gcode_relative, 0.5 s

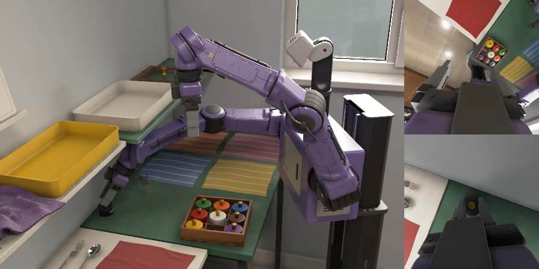R 766 -104 836, 57 5 -82, 11 -99 1, 32. L 474 215 1231, 0 0 -100, 0 -100 0, 94. Base. Camera 557 1340 1709, -9 -91 -41, -99 11 -3

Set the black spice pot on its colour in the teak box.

T1 G91 G1 X3.0 Y-0.1 Z-3.5 A0.2 B0.1 C0.0 S0.4
